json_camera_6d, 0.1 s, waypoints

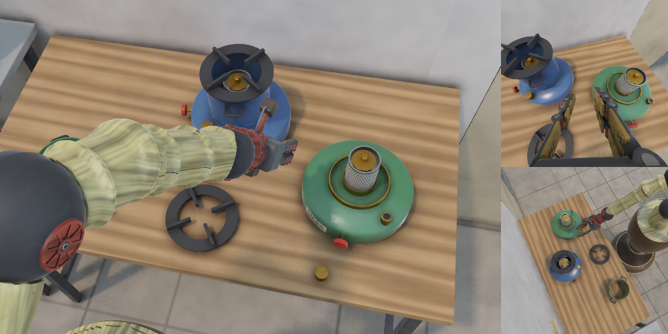R 55 -43 1085, 32 -7 94, 89 37 -27, 40. Camera 1151, -5 -50 -86
{"arm": {"position": [0.055, -0.043, 1.085], "rotation": [0.327, -0.927, -0.184, 0.889, 0.368, -0.272], "gripper": 0.040}}

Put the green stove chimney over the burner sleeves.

{"arm": {"position": [-0.024, -0.041, 1.088], "rotation": [0.320, -0.922, -0.219, 0.888, 0.372, -0.269], "gripper": 0.040}}
